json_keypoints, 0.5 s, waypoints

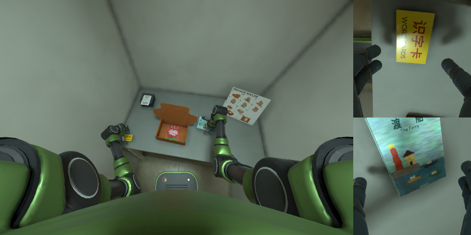R 530 -270 868, 33 -10 -94, 81 -48 33, 126, tips 0 -75 146, 12 74 147, -12 74 147. L 447 402 847, 0 0 -100, 100 -6 0, 84, tips 0 51 146, 12 -50 147, -12 -51 147. Base. Head 0 60. Camera 100 0 1744, 50 0 -87, 0 -100 0
{"right": {"points": [491.1, -257.8, 980.8, 471.1, -235.1, 843.6, 589.5, -305.2, 892.5], "thumb": [0.0, -75.1, 146.0], "index": [11.5, 73.8, 146.7], "middle": [-11.5, 73.7, 146.7]}, "left": {"points": [446.8, 402.6, 966.8, 498.7, 398.9, 846.7, 394.5, 405.6, 846.8], "thumb": [0.0, 50.9, 145.6], "index": [11.5, -50.5, 146.9], "middle": [-11.5, -50.7, 146.9]}, "base": [0.0, 0.0, 0.000], "head": [-0.001, 1.047]}

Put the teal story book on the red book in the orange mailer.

{"right": {"points": [528.5, -263.6, 974.5, 497.9, -253.1, 837.8, 628.7, -300.1, 883.0], "thumb": [0.0, -74.4, 146.0], "index": [11.5, 73.3, 146.9], "middle": [-11.5, 73.5, 146.8]}, "left": {"points": [446.9, 402.7, 966.6, 498.6, 398.9, 846.5, 394.9, 405.6, 846.7], "thumb": [0.0, 51.2, 145.6], "index": [11.5, -50.1, 146.9], "middle": [-11.5, -49.8, 146.9]}, "base": [0.0, 0.1, 0.000]}
